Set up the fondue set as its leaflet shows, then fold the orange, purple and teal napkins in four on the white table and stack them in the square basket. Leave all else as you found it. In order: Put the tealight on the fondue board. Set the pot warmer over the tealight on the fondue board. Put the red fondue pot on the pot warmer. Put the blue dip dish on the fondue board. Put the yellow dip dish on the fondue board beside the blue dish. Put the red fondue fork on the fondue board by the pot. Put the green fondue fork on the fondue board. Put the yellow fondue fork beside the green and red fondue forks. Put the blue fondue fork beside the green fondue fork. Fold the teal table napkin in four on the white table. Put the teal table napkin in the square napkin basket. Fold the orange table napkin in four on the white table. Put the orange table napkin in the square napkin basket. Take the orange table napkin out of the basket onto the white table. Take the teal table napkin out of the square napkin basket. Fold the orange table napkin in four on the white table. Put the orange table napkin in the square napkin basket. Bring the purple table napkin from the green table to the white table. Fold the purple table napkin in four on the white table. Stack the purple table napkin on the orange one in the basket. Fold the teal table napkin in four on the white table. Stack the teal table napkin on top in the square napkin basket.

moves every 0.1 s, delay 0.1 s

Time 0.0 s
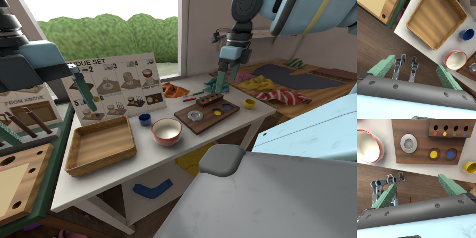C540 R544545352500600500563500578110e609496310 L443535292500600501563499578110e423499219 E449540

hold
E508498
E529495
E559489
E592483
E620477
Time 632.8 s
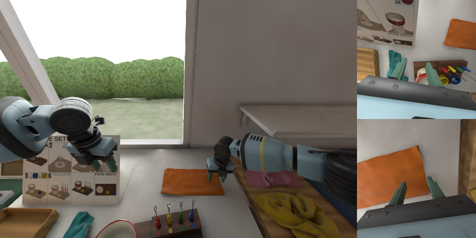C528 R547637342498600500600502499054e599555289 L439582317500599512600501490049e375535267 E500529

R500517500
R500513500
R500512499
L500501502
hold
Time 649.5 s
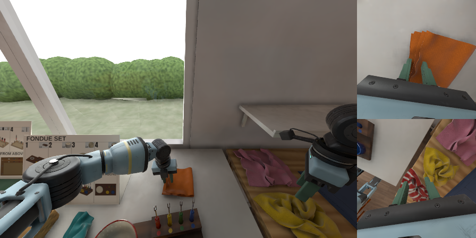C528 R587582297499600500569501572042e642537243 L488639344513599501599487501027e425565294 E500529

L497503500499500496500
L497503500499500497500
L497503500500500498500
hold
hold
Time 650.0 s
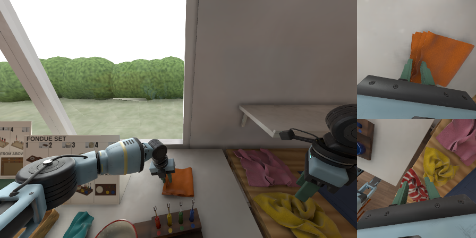C528 R587582297499600500569501572042e642537243 L487639344518598501598482501022e422565294 E500529

hold
L501503500499500500511
L503503499499500501522
L504503499500500503500
L503504500500500506500
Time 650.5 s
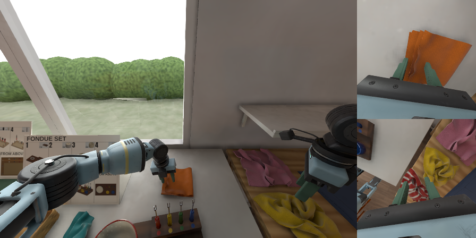C528 R587582297499600500569501572042e642537243 L488638344517599500599483501044e423565294 E500529

L503505500500500509500
L502505499500500511495
L500504499500500507500
L498503500500500502495
L496502500
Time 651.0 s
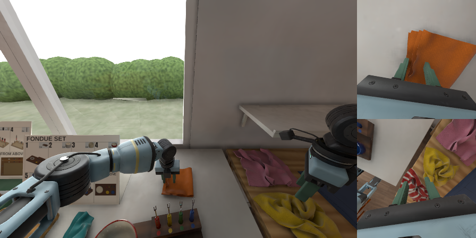C528 R587582297499600500569501572042e641537243 L489639344503600501600497501034e431564295 E500529

L496502500
hold
hold
hold
L497502499499500499496
L496502499499500499492
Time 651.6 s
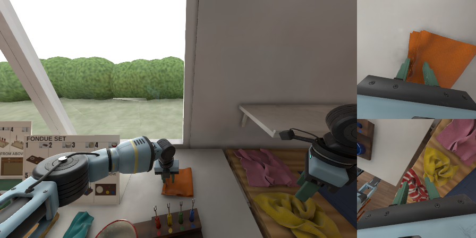C528 R587582297499600500569501572042e642537243 L488639344504600501600496501034e430564295 E500529

L495502500
L496502500
hold
hold
hold
L498497499
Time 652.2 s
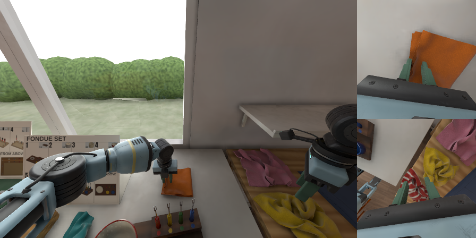C528 R587582297499600500569501572042e642537243 L486639344504600500600496500026e429564295 E500529

L498492499500499500514
L496492500
L495497500500500501500
L496504500
L499508500
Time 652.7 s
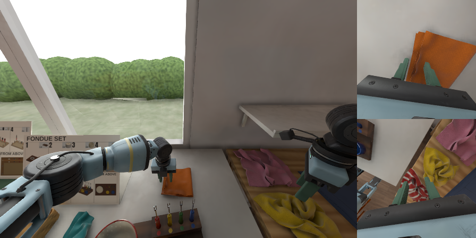C528 R587582297499600500569501572042e642537243 L485637344504600500600496501040e427563295 E500529

L500509500
L500506500
L500503500
hold
hold
L500503500500500500495
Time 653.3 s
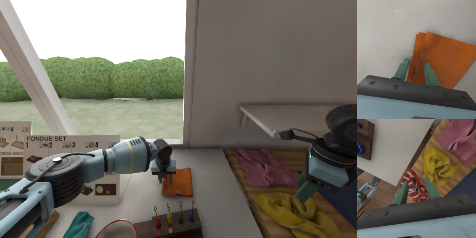C528 R587582297499600500569501572042e642537243 L484639344504600500600496501040e427564295 E500529

hold
hold
hold
L499503499499500501495
hold
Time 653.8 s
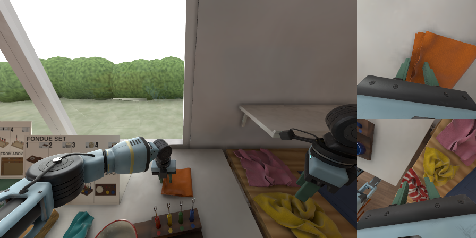C528 R587582297499600500569501572042e642537243 L485639344504600500600496501030e427564295 E500529

hold
L499504499500500500500
L499504499500500500494
hold
hold
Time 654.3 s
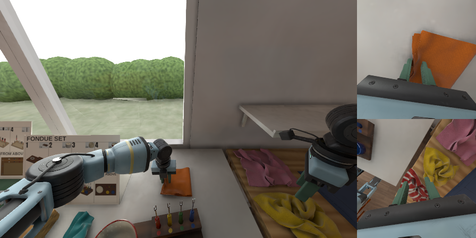C528 R587582297499600500569501572042e642537243 L485639344505600500600495501025e427564295 E500529

hold
L498504500500500501495
hold
hold
hold
L499504499499500501493
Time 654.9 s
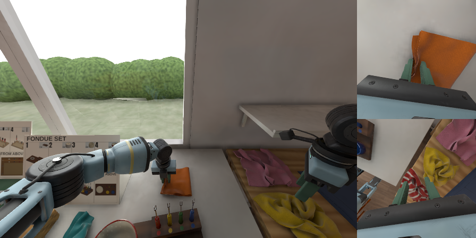C528 R587582297499600500569501572042e642537243 L485639344504600501600496501020e427564295 E500529

hold
hold
L498504499
L498504499500500501493
L498504499500500501493
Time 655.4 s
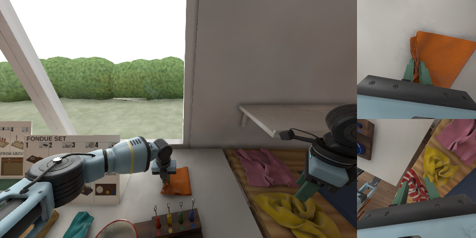C528 R587582297499600500569501572042e642537243 L485639344504600500600496501008e427564295 E500529

L499504499
L499504499499500500500
hold
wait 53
L501504499500500501507
L503504499500500500512
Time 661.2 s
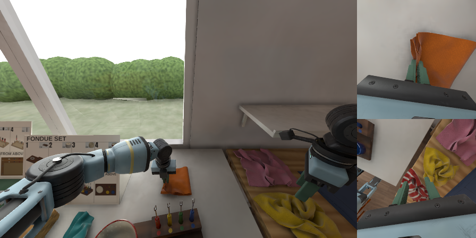C528 R587582297499600500569501572042e642537243 L485639344504600500600496501006e427564295 E500529

L503504499
L503503499499500500508
L502498499e503495501
L500492499500500501519
L496485500
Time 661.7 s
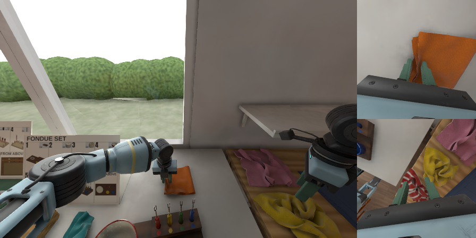C528 R587582297499600500569501572042e642537243 L486639344504600500600496501026e428564295 E500529

L492480500500500500508
L494473501
L498470500
L500480500
hold
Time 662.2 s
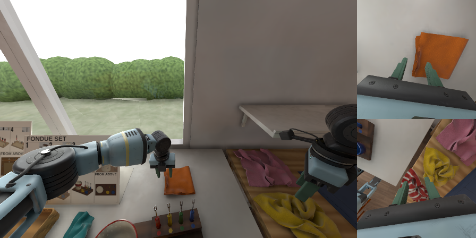C528 R587582297499600500569501572042e642537243 L484627344504600500600496501048e424557295 E500529

L500500500
hold
L501500500
L506500500500499501500
L512501500
L518501501501498502500
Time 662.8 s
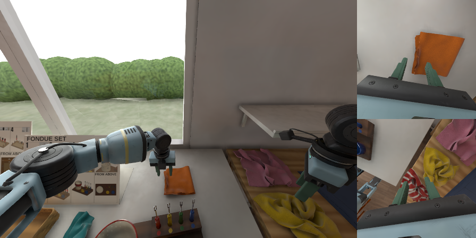C528 R587582297499600500569501572042e642537243 L485625344503600500600497501048e425557296 E500529

L521501502501497503500e524497503
L523501501501497503500
L523501501502497503500
L522501502502497503500
L523503502501497503500
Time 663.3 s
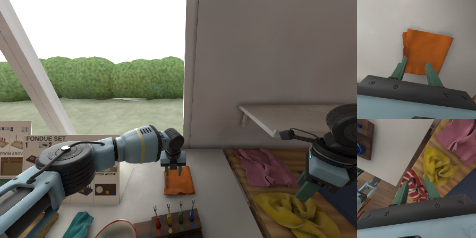C528 R587582297499600500569501572042e642537243 L496625345499600502600501506048e437556297 E500529

L523504502501498503500
L523504502501498502500
L522506503
L521509503
L518513503
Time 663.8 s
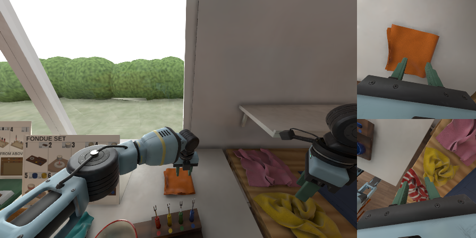C528 R587582297499600500569501572042e642537243 L508628346494600503599505510048e454558295 E500529

L514517502
L508520501
L503522500
L500518501
L499512500
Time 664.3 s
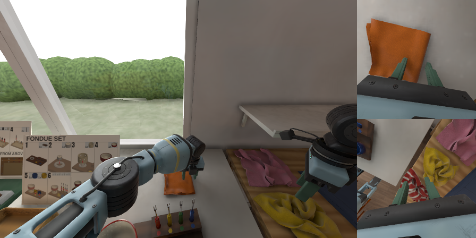C528 R587582297499600500569501572042e642537243 L514637347494600503599505510048e465565291 E500529

L500505500
hold
hold
L499504500500500500495
L497504499500500501489
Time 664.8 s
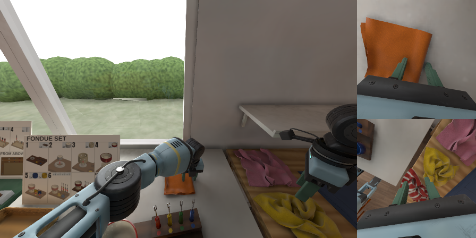C528 R587582297499600500569501572042e642537243 L514639347495600503599505510047e466566290 E500529

L494503499500500501500
L493503499500500501492
L493504499
L495504499500500501494
L495504499
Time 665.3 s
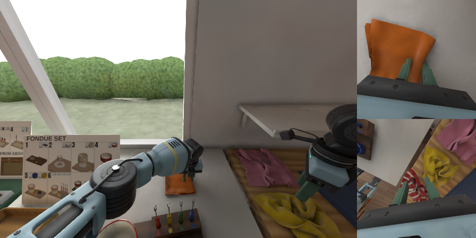C528 R587582297499600500569501572042e642537243 L513639347495600504599505510029e463566291 E500529

L496504500499500500494
L494504500e496498502
L495504499500500500495
L495504500
L495504500500500500493
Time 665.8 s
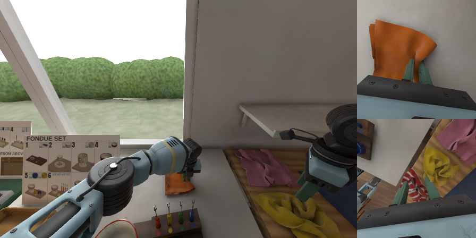C528 R587582297499600500569501572042e642537243 L511639347494600503599505510014e461565292 E500529

L494504499500500500493
L494504499500500500495
L495504500500500500495
L497504500500500500495
hold
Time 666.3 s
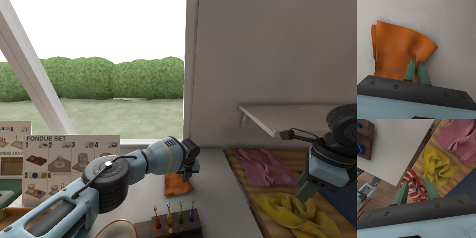C528 R587582297499600500569501572042e642537243 L509639346495600504599505510010e458565293 E500529

hold
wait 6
L497498500
L496490499
L496480499501500500500
L495474498501500499500
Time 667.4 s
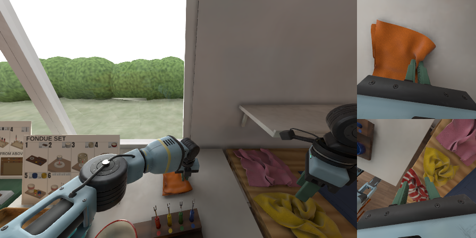C528 R587582297499600500569501572042e642537243 L508637346495600504599505510008e456563293 E500529

L493472498501501499500
L491473498501501499500
L490474497501501500500
L489474497501501500500e481481503
L489474497502502500500e483480503
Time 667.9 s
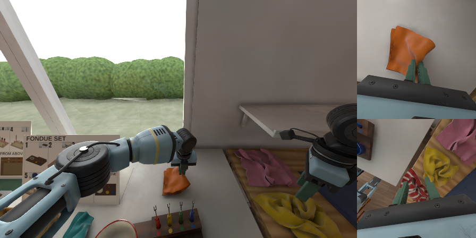C528 R587582297499600500569501572042e642537243 L505624345496600506600503509008e445555296 E500529

L488474497
L489475496501502500500
L489475496501502500500
L489475495
L489474495500501501500
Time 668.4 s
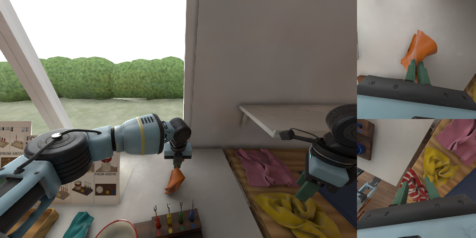C528 R587582297499600500569501572042e642537243 L498609343497599510600503505008e436546297 E500529

L490474495
L491473495500501501500e488483497
L491474494501501501500e489482497
L491474493501501501500e489484497
L491474493500502501500e489484496
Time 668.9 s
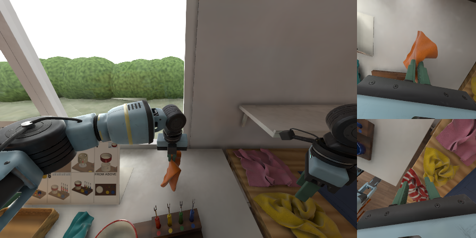C528 R587582297499600500569501572042e642537243 L493595340495599511600504503008e429537296 E500529

L491475493
L494481494
L496488496500500500500
L498494499
hold
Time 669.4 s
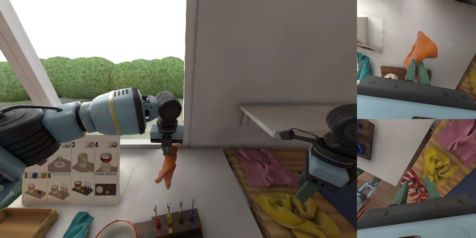C528 R587582297499600500569501572042e642537243 L489583337495599512600505502008e424531294 E500529

L500500500
hold
hold
hold
hold
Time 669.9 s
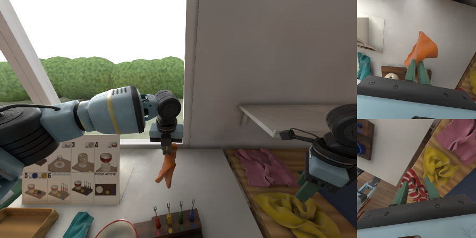C528 R587582297499600500569501572042e642537243 L489583337495599512600505502008e424531294 E500529

hold
hold
hold
hold
hold
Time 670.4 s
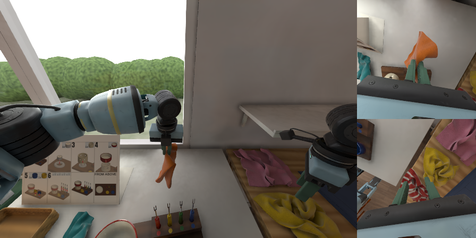C528 R587582297499600500569501572042e642537243 L489583337495599512600505502008e424531294 E500529

hold
hold
hold
L498492499
R500499500 L496484498
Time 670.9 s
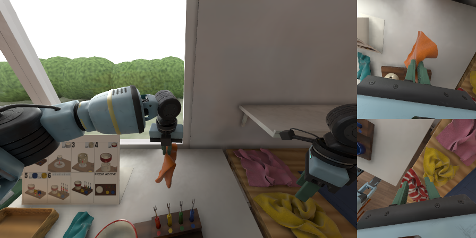C528 R587582297499600500569501572042e642537243 L489583337495599512600505502008e424531294 E500529

R500497499 L493476497499500500500
R500497499 L491472496
R500497498 L489469495498500501500
R500497498 L488471493498500501500
R500497498 L486472493498500500500e490485493
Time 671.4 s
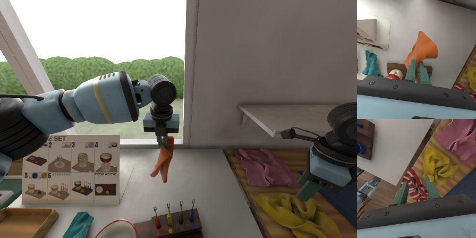C528 R587581296499600500569501572042e642537243 L485570335495599510600505501008e421525292 E500529

R500497498 L484473492e488484492
R499496498 L482475490498500500500
R500496498 L482477487
R500496498 L482480483498500500500
R500496497 L482481480e481485487
